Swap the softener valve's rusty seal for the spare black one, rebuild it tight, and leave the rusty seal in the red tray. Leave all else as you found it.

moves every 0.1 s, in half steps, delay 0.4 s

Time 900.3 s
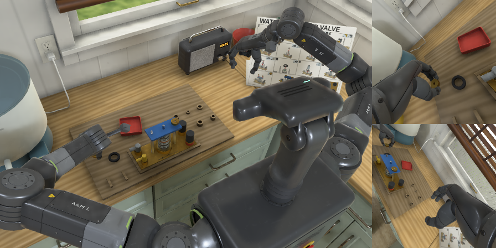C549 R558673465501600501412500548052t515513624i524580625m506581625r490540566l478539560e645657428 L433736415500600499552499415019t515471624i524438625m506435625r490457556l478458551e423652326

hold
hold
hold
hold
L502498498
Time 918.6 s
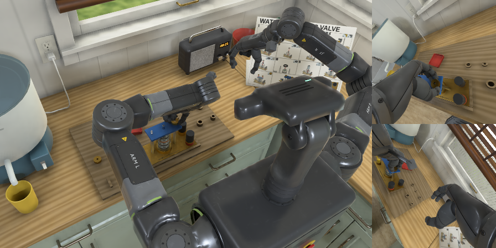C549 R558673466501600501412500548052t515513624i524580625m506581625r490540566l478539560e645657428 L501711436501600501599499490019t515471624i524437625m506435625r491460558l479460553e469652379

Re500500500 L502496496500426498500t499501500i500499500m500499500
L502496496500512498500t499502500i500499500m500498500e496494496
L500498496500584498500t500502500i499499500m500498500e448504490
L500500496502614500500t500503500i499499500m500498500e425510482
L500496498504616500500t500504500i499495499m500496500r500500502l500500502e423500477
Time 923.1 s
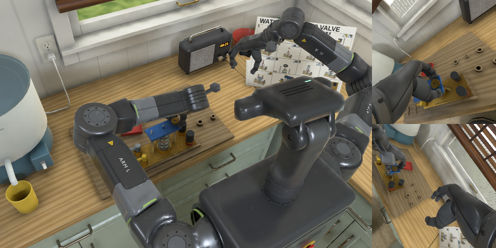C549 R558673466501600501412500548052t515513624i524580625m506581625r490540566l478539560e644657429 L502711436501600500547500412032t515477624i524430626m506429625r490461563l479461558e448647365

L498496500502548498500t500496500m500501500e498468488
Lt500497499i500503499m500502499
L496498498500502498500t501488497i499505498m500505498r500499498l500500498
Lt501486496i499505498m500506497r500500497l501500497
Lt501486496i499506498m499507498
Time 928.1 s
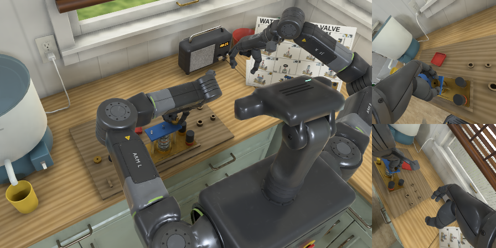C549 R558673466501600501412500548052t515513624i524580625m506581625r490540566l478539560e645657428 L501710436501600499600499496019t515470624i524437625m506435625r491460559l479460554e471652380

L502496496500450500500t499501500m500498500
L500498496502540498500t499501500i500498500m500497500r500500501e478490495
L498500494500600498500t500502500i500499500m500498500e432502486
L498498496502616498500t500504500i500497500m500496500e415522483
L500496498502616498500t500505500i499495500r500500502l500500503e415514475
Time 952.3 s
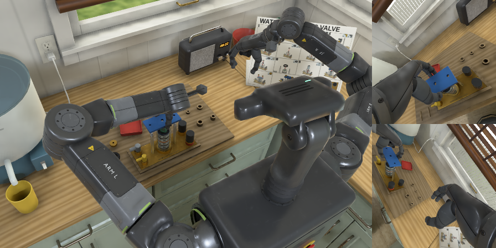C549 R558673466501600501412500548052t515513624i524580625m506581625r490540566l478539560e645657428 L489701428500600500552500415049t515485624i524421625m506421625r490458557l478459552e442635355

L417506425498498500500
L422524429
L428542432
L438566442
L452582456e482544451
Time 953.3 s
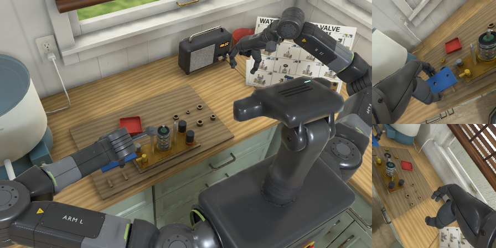C549 R558673465501600501412500548052t515513624i524580625m506581625r490540566l478539560e645657428 L454723396500600499553499415049t515485624i524421625m506421625r490458556l478458551e422647315

L500538498
L502532498
L502528498
L500516498
L500506498
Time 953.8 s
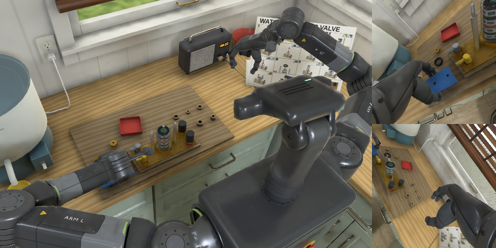C549 R558673466501600501412500548052t515513624i524580625m506581625r490540566l478539560e645656428 L453737395500600499553499415049t515485624i524421625m506421625r490458556l478458551e421656317

hold
L500498498
Lt501490499i499505499m500504499
Lt500496500i500502500m500502500
Lt500501500i500499500m500499500
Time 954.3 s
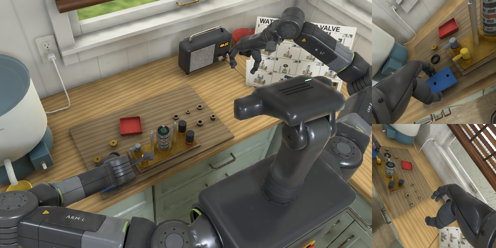C549 R558673466501600501412500548052t515513624i524580625m506581625r490540566l478539560e645656428 L453741395500600499553499415050t515486624i524420625m506420625r490458556l478458551e421658318

Lt500501500i500499500m500499500
Lt500502500i500498500m500498500
Lt500502500i500497500m500498500
Lt500502500m500498500
Lt500502500i500499500r500501502l500501501
L500496498t500502500i500499500m500498500r500501504l501502503
L500476498t500504500i500497500m500496500l501502506
L500450500r500501506l500501504
L504426502500508500500i500497500
L508410506500518500500r500501505l500500502e501448478
L510400508500522498500r500500502
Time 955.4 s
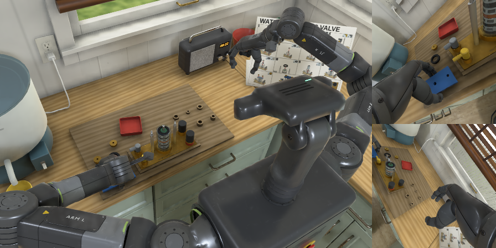C549 R558673466501600501412500548052t515513624i524580625m506581625r490540566l478539560e645656428 L453740395500600499553499415059t515490624i524416625m507416625r490459559l479460554e421657318

L514396512500524498500r500500502
L525400521502528500500l500500502
L535410531502530500500
L552432546500530500500
L566454560500528500500l501501501e520462569
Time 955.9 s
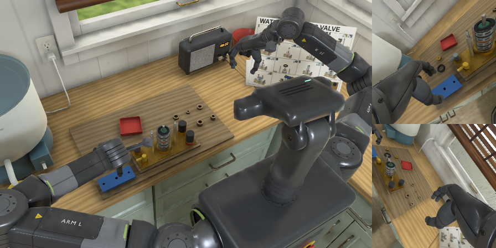C549 R558673465501600501412500548052t515513624i524580625m506581625r490540566l478539560e645656428 L455714398501600500538500407064t515493624i524413625m507414625r490460565l478460558e422646312

L574478568500526500500e527470587
L576492570500524500500e529482589
L578502569500524498500e533492591
L576504568502524498500
L570504562502522500500
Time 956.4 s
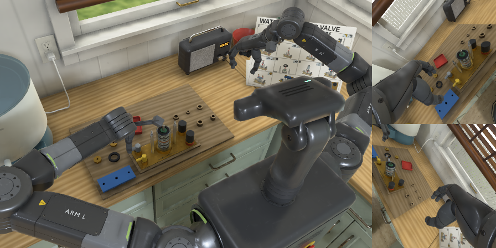C549 R558673465501600501412500548052t515513624i524580625m506581625r490540566l478539560e645657428 L469702410500600500515500401064t515493624i524413625m507414625r490460566l479461560e426636324

L558504550502518500500
L541510533502516500500
L523514517502516500500
L508512506502512500500
hold
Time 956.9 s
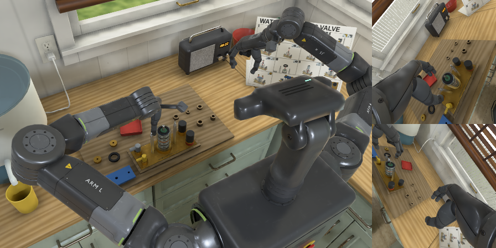C549 R558673466501600501412500548052t515513624i524580625m506581625r490540566l478539560e645657428 L488703428500600499495499400064t515493624i524413625m507414625r491460566l479461560e435635345

hold
hold
L500516496
L502536496500502500500
L502550494
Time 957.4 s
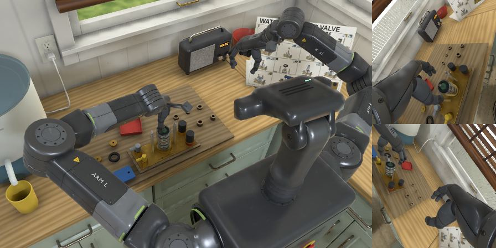C549 R558673466501600501412500548052t515513624i524580625m506581625r490540566l478539560e645657428 L491705430500600500487500401064t515493624i524413625m507414625r491460566l479461560e436637348

L502550496t500498500i500503500m500502500
L502542496t500496500i500502500
L500530496t500498500e502516508
L500514496t500496500i500501500m500502500e502504504
L500504496t501500500m500501500
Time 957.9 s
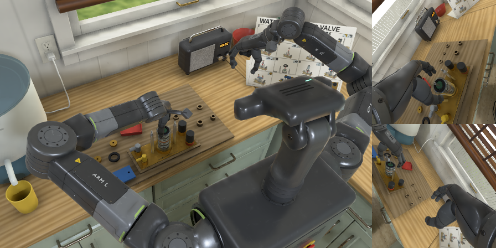C549 R558673466501600501412500548052t515513624i524580625m506581625r490540566l478539560e645657428 L491716430500600500486500401062t515492624i524415625m507414625r491460566l479461560e436643350

Lt500501500
Lt500498500i500502500m500503500
Lt500492500i500508500m500508500
Lt500488500i500512500m500512500
Lt500489500i500512500m500511500
Lt500498500i500499500m500500499l500500499
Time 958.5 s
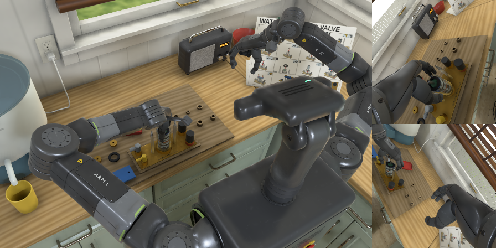C549 R558673466501600501412500548052t515513624i524580625m506581625r490540566l478539560e645657428 L492719430500600500486500401058t515490624i524416625m506417625r491460566l479461560e436644351

Lt500492499i499498500m500501499r500500498l500500498
Lt501488498i499500499m500502498r500500497l501500497
Lt501490498i499503499
Lt501489498i500507499m500509498r500500497l501500497
Lr499500497
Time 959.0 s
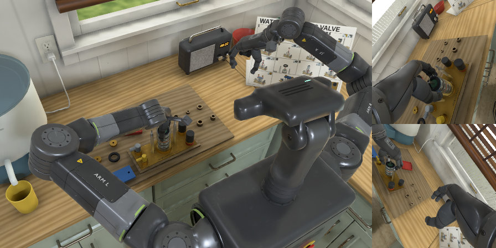C549 R558673466501600501412500548052t515513624i524580625m506581625r490540566l478539560e645657428 L491719430500600500486500401047t515485625i524422626m507422625r491460565l479461559e436644351

Lt500489499l500500498
L500496498m499507499r500500497l500500498
L500480498
L500462498t500487498i499504499r500499497l500499498
L498442496
L498428496
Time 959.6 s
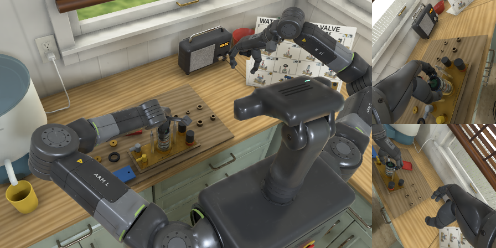C549 R558673466501600501412500548052t515513624i524580625m506581625r490540566l478539560e645657428 L491719430500600500486500401045t515484624i524424625m507423625r490460560l479461555e436645351

L498420496r500499498l500499499
L500422496
L500422498
L498424498t500488498r499499499l500499499e508460486
L488428500500498500500
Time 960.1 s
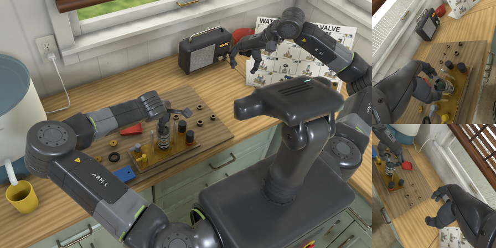C549 R558673466501600501412500548052t515513624i524580625m506581625r490540566l478539560e645657428 L491706430500600500486500401045t515483624i523423625m506423625r490459558l479460553e436637348

L474436503500494500500
L444462510500484500500
L415486519500474500500
L399502523500470500500
L397502523500470500500
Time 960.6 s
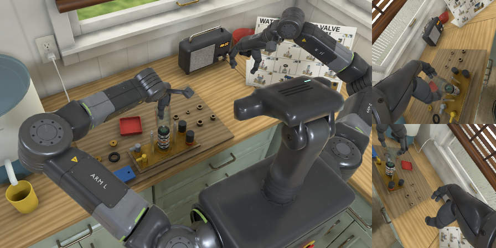C549 R558673466501600501412500548052t515513624i524580625m506581625r490540566l478539560e645657428 L490687430500600500487500401045t515483624i523423625m506423625r490458556l478458551e437628344

L397502523500470500500
L399502521502470500500e496504496
L399504521502468502500
L401508521502470502500
L407530521500476500500
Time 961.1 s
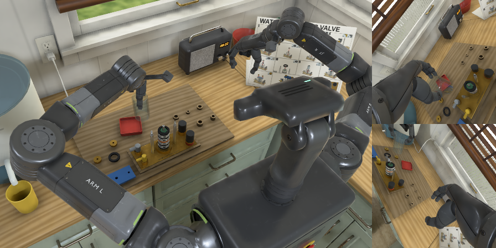C549 R558673466501600501412500548052t515513624i524580625m506581625r490540566l478539560e645657428 L467685436500600500510500401045t515483624i523423625m506423625r490458556l478458551e434631341

L415550519500482500500
L434572514500490502500
L450586510
L468592507
L480590503
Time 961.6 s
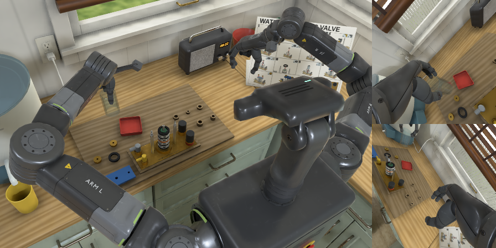C549 R558673466501600501412500548052t515513624i524580625m506581625r490540566l478539560e645657428 L440692443501600500536500407045t515483624i523424625m506422626r490458556l478458551e433635342

L492574500
L496558498
L500542498
L500538496e502514506
L500532498t499488498i500504500m501508498r500499500e504510510
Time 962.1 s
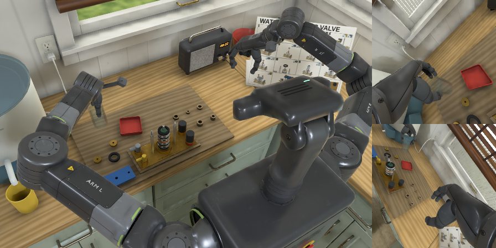C549 R558673466501600501412500548052t515513624i524580625m506581625r490540566l478539560e645657428 L432713445500600500537500407045t515483624i523424625m506422626r490458556l478458551e432647346

L500528498
L500516498
hold
hold
Lt500494499i500502500m500504499
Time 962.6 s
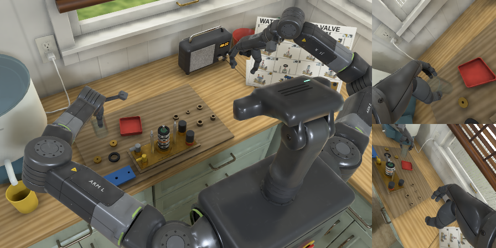C549 R558673466501600501412500548052t515513624i524580625m506581625r490540566l478539560e645657428 L431725445500600500537500407045t515483624i524424625m506422626r490457556l478458551e433651347

Lt501500500i499500500m500501500
Lt500501500i500499500m500499500
Lt500501500i500498500m500498500
Lt499502500i500497500m500497500
Lt500502500i500497500m500497500
Lt500505500i500495500m500496500r500501504l501502502
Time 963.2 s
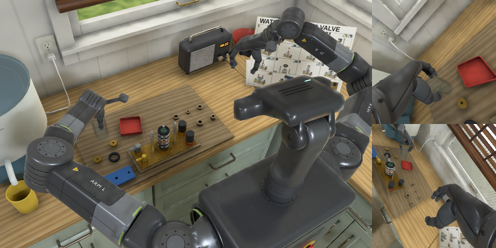C549 R558673466501600501412500548052t515513624i524580625m506581625r490540566l478539560e645657428 L431725445500600500537500407047t515485624i524424625m507422626r490457556l478458551e433652348

Lt500504500l501503503
Li500497500r500502507l501502505
Lt500501500
L500484498t500503500i500495500m500496500r500499503l500500503
L500460498r500500502
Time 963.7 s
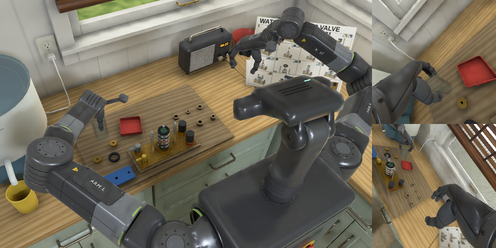C549 R558673466501600501412500548052t515513624i524580625m506581625r490540566l478539560e645657428 L431725445500600500537500407056t515489624i524418625m507417625r490458559l479460553e433652348

L508432496500508500500t501497500i500502500m499502500r500501503l500500503
L520412491500520500500t501491500i500506500m499506499r500501501l501500502
L542406487500530498500t500495500i500505500m500505500r500501502l501500502
L565416480500532500500t500497500m500501500
L585442475498530500500t500494500i500504500m500503500r500500499l500500499
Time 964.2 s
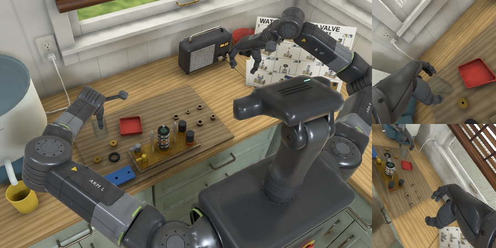C549 R558673466501600501412500548052t515513624i524580625m506581625r490540566l478539560e645657428 L432718445500600500536500407063t515492624i524414625m507414626r490459564l478461557e432648346

L603472473498524500500t500501500i500501500m500501500r500499500l500500501
L609496470500518498500r500499500
L613504470500516498500r500500501l500500501e510480508
L613504470500516498500
L613504468500516500500
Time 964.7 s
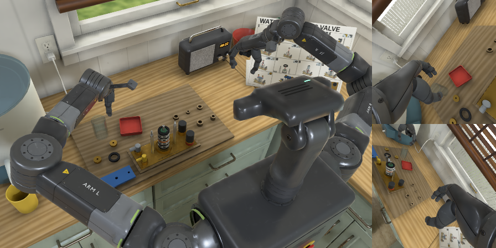C549 R558673465501600501412500548052t515513624i524580625m506581625r490540566l478539560e645657428 L450701440499600500511500401047t515483624i524421625m506420625r490460565l479461559e431640341

L607502470500516500500
L599502473500514500500
L575508479500514498500
L550516484500514498500
L524516489500512500500
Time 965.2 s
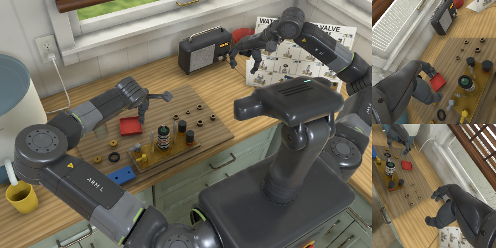C549 R558673466501600501412500548052t515513624i524580625m506581625r490540566l478539560e645657428 L479702433500600500496500400052t515487624i524420625m506420625r490460566l478461560e435636345

L508508494
hold
hold
hold
L500520496500500498500
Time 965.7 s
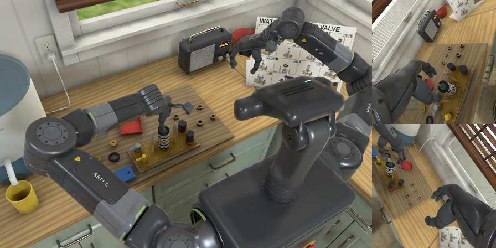C549 R558673466501600501412500548052t515513624i524580625m506581625r490540566l478539560e645657428 L491705430500600500486500401052t515487624i524420625m506420625r490460566l478461560e437637349

L500546496
L500568496
L500570496t500497500i500502500m500502500e500534514
L500560496t500495500
L500540496t500498500
L500522496t500495500i500503500m500502500
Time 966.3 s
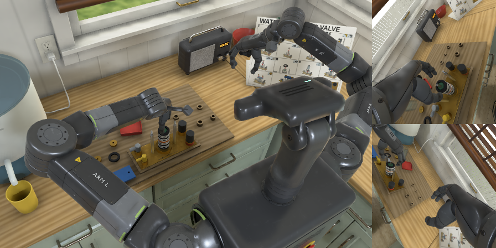C549 R558673466501600501412500548052t515513624i524580625m506581625r490540566l478539560e645657428 L492712430500600500486500401052t515487624i524420625m506420625r490460566l478461560e436642350

Lt500501500i500501500m500501500
hold
Lt500498500i500503500m500503500
Lt500492500i500508500m500508500
Lt500488500i500512500m500512500
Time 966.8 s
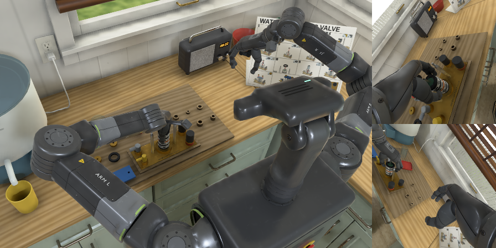C549 R558673466501600501412500548052t515513624i524580625m506581625r490540566l478539560e645657428 L492724430500600500486500401045t515482624i524423625m506422625r490460566l478461560e436647352

Lt500498500i500501500m500501500
Lt501494498i499500499m500501498r500500498l501500498
Lt501487497i499502499m500503498r500500497
Lt501486497i499505499m500506498l501500497
Lt501486497i499508498m500508498r500500497
Li499509498m500509498r500500497l501500497
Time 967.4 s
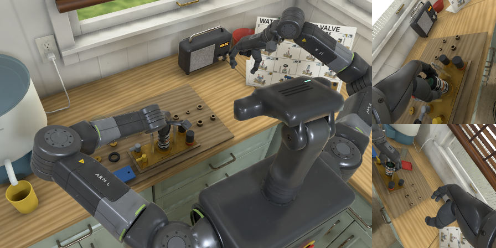C549 R558673466501600501412500548052t515513624i524580625m506581625r490540566l478539560e645657428 L492724430500600500486500401037t515480625i524428625m506427625r490460566l479461559e436647352

Lt501486497
Lt501485497r500500497l500499498
L500496498t501484497l500500498
L500488498m500509498r500499497l500500498
L500478498r500499497l500499498
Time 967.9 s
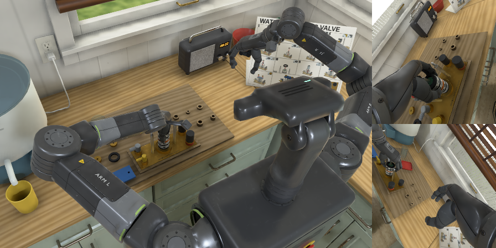C549 R558673466501600501412500548052t515513624i524580625m506581625r490540566l478539560e645657428 L492724430500600500486500401034t515478624i524429625m506428625r490460561l479461555e436647352

L498466496
L498458496
L498454496t500483496r500499499l500499499
L498452498
L498450498
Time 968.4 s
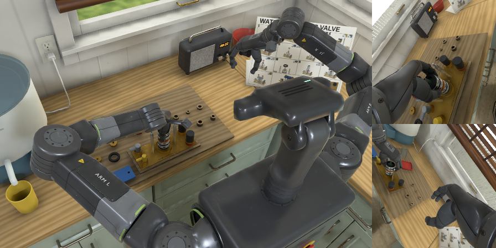C549 R558673466501600501412500548052t515513624i524580625m506581625r490540566l478539560e645657428 L492721430501600500486500401034t515478624i524429625m506428625r490459558l479460552e436645351

L498448498r499499499l500499499
L494448492
L486448486500498498500
L467464471500494498500e483480461
L449484456500490500500e474488447
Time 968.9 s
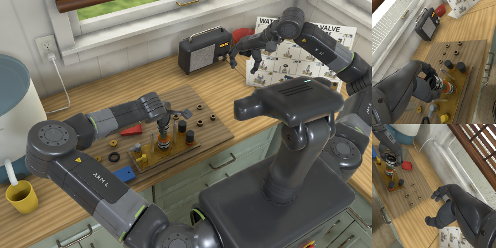C549 R558673466501600501412500548052t515513624i524580625m506581625r490540566l478539560e645657428 L491709430500600500486500401034t515478624i524429625m506428626r490458557l478459551e436638349

L434494444500488500500
L426498438498486500500
L424496438500484500500
R498498496 L426496438500484500500
R484504489 L426496438500486502500e477510417
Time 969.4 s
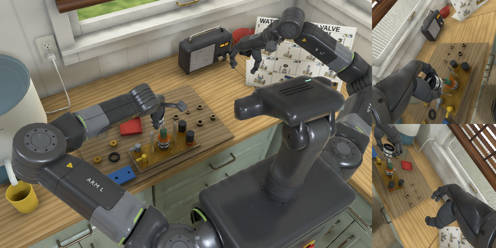C549 R558673466501600501412500548052t515513624i524580625m506581625r490540566l478539560e645657428 L483701424501600500491500400034t515478624i524429625m506428626r490458556l478458551e431634337

R465512479500498500500 L426496438498486502500e481510415
R443520468 L426496438498484500500e485516414
R427528462500496500500 L424498438498484500500e489522412
R417532457500496500500 L426498438500486500500e495526414
R412534453500496500500 L424498438500486500500e499530414
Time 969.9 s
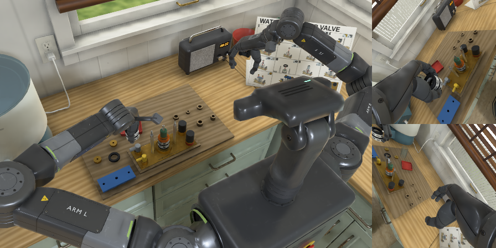C549 R554674464501600501412500547052t515513624i524580625m506581625r490540566l478539560e643657429 L462700407500600500506500400034t515478624i524429625m506428626r490458556l478458551e424637315

R410532451500496500500 L426494438500484500500e503532416
R412534453500496502500 L426494438498484500500e507532422
R414534453500496502500 L428496440498486502500
R414536453500496502500 L428496440500486502500
R414536453500496500500 L432496444500486500500
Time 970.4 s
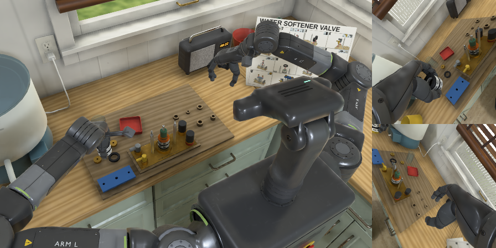C549 R535682454501600500410501545052t515513624i524580625m506581625r490540566l478539560e629659437 L444700392501600500518500402034t515478624i524429625m506428626r490458556l478458551e422645291

R414538453500496500500 L438496448500486500500
R416544455500492500500 L449496458498490502500
R423548457500490502500 L459496465498492502500
R433546460500490502500 L471496475500494500500
R445542466500490502500 L483496483500496500500
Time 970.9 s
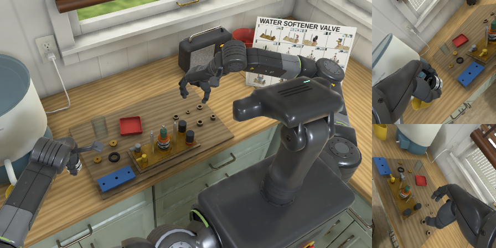C549 R512692442501600500409501541052t515513624i524580625m506581625r490540566l478539560e608662442 L425699377501600500531500405034t515478624i524429625m506428626r490458556l478458551e426654274

R461532473500492502500 L494498492
R475522481500494502500 L500498498t502483496m500509497r500499500
R488512490
hold
hold
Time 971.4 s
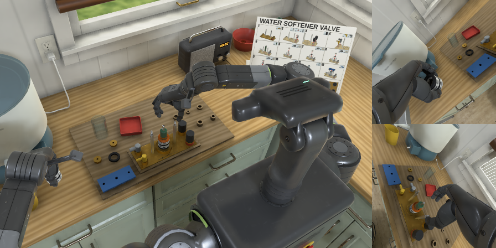C549 R494704432501600500406501533052t515513624i524581625m506581625r490540566l478539560e592668442 L416699370501600500537500407034t515478624i524429625m506428626r490458556l478458551e428658269

hold
hold
hold
R506498502 L504496502
hold
R506498502
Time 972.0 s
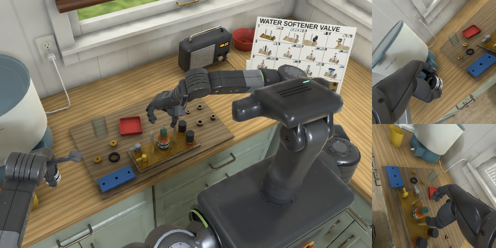C549 R491706430500600500405500532052t515513624i524581625m506581625r490540566l478539560e590669441 L416699370501600500537500407034t516478624i524429625m506428625r490457556l478458551e428658269

L504496500
hold
hold
hold
hold
hold
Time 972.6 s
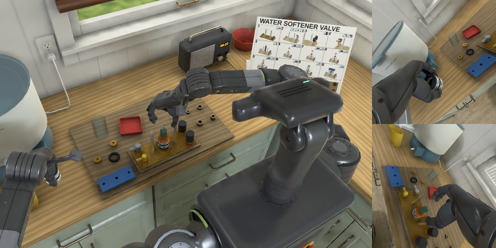C549 R491706430500600500405500532052t515513624i524581625m506581625r490540566l478539560e591669442 L416699370501600500537500407034t516478624i524429625m506428625r490457556l478458551e428658269

hold
R502514500
R502534500
R504554498
R504562498 L504498500500498500500
R504562498
R504554500t500503500i500497500m500498500 Lt500483496i499507499m500509497
R504542500t500505500i500498500m500499500
R502528500t500509500i500496500m500497500r500500497l501501498
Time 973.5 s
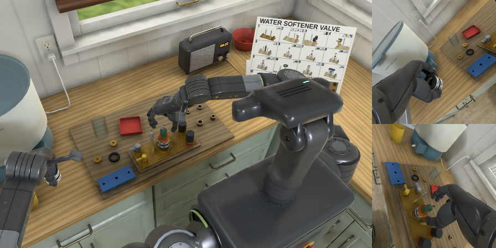C549 R491716430500600500405500532052t515513624i524581625m506581625r490540566l478539560e592674441 L416699370501600500537500407034t516478624i524429625m506428625r490457556l478458551e428658269

R502514500t500501500i500499500m500499500r500501500l501500500
Rt500498500m500498500r500500501
hold
Rt500502500i500497500m500498500
Rt500509500i500491500m500493500
